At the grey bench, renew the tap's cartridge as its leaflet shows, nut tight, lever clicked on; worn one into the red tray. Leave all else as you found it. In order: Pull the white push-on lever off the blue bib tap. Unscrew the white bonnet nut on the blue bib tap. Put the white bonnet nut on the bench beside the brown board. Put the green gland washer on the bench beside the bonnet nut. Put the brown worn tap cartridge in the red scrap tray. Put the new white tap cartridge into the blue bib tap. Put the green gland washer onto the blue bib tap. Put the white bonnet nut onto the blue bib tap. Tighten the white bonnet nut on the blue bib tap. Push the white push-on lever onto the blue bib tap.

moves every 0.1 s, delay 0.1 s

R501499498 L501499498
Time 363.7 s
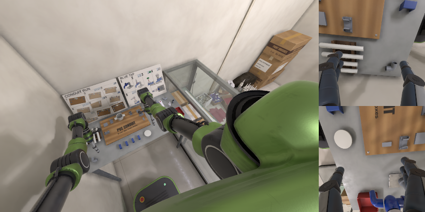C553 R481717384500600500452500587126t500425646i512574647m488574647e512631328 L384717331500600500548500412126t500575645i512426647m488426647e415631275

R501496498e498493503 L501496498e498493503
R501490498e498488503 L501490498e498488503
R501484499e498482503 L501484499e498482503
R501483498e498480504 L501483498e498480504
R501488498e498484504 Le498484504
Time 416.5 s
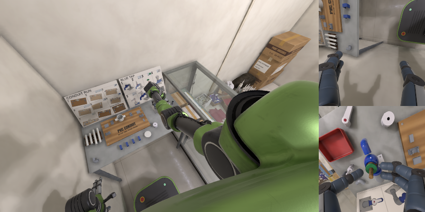C553 R502712411500600500402500482033t500474629i512524630m488524630e517632331 L427698253479590538543543421126t500575645i512426647m488426647e472641170

hold
R500499499t500504500i500496500m500496500
Ri500495500m500495500
Rt500504500
Rt500504500i500495500m500495500
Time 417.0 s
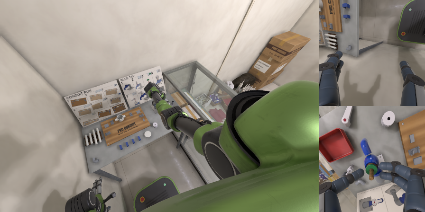C553 R502712411500600500402500482026t500478629i512521630m488520630e517632331 L427698253479590538543543421126t500575645i512426647m488426647e472641170

Rt500504500i500495500m500495500
Rt500504500i500495500m500495500
Rt500504500i500495500m500495500
Rt500504500i500495500m500495500
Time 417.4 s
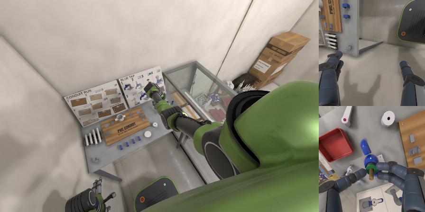C553 R502712411500600500402500482017t500482629i512516630m488516630e517632331 L427698253479590538543543421126t500575645i512426647m488426647e472641170

Rt500499500i500500501m500495500
Rt500500501i500499500m500499500
Rt500502499i500498499m500499499
Rt500504498i500498498m500499498
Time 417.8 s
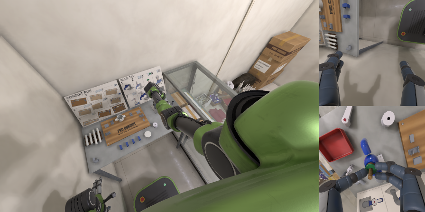C553 R502712411500600500402500482014t500483629i512514631m488513631e517632332 L427698254479590538543543421126t500575645i512426647m488426647e472641170

hold
Rt500503499i500497499m500498499
hold
Rm500497499
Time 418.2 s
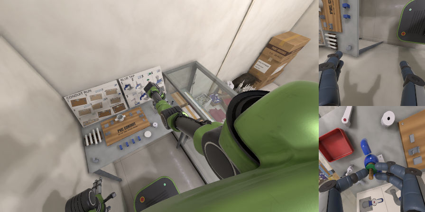C553 R502712411500600500402500482013t500484628i512515631m488513630e517632331 L427698253479590538543543421126t500575645i512426647m488426647e472641170

hold
hold
R500496499
R500491499
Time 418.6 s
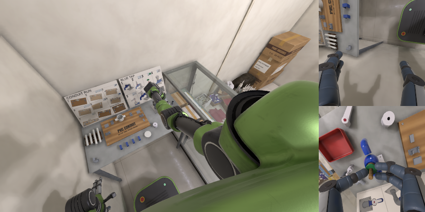C553 R502712411500600500402500482013t500484629i512514631m488513630e517632331 L427698254479590538543543421126t500575645i512426647m488426647e472641170

R500483499
R501477499
R501474499
R501474499
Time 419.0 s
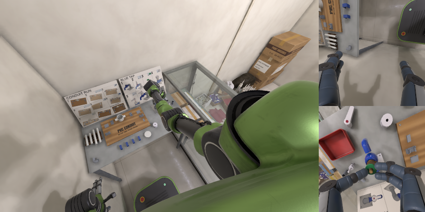C553 R502705411500600500402500482013t500484629i512514631m488513630e518634329 L427698253479590538543543421126t500575645i512426647m488426647e472641170

R500482499
hold
hold
hold
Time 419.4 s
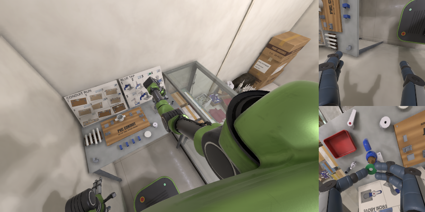C553 R502701411500600500402500482013t500484629i512514631m488513630e518634329 L427698254479590538543543421126t500575645i512426647m488426647e472641170

hold
R501494495506505503500
R501489491513511505500
R502490485521518509500
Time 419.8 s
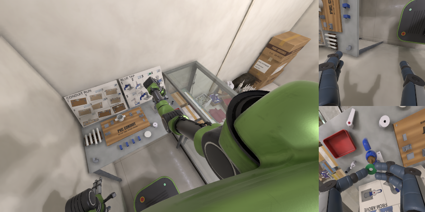C553 R502700410498600506401499487013t500484629i512514631m488513630e520638325 L427698253479590538543543421126t500575645i512426647m488426647e473641170

R501493481526524513500
R502497477525530516500
R502498474520534519500
R502500473514536521500
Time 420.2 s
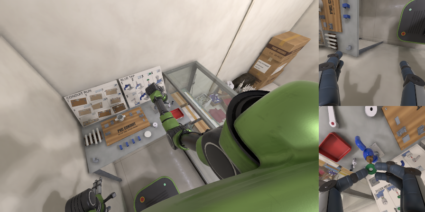C553 R502698404488592537403481517013t500484629i512514631m488513630e527649308 L427698254479590538543543421126t500575645i512426647m488426647e472641171

R502501472508537522500
R502502472503538523500
R502502472499538524500
R501504471496538524500
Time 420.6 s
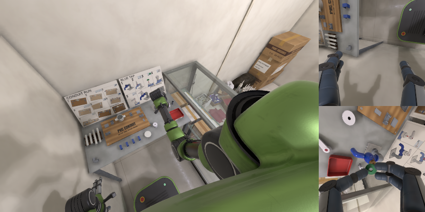C553 R502698395484585550429455554013t500484629i512514631m488513630e532654298 L427698254479590538543543421126t500575645i512426647m488426647e472641171

R502506470494538524500
R502508470492538524500
R502510470491538524500
R502514471490537523500
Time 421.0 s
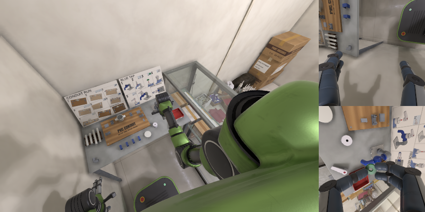C553 R503701385483585551476447581013t500484629i512514631m488513630e536656290 L427698254479590538543543421126t500575645i512426647m488426647e472641171

R501519471490537523500
R501526471488538521500
R501533471485538519500t500504498i500497498m500499500
R501545474480535512500
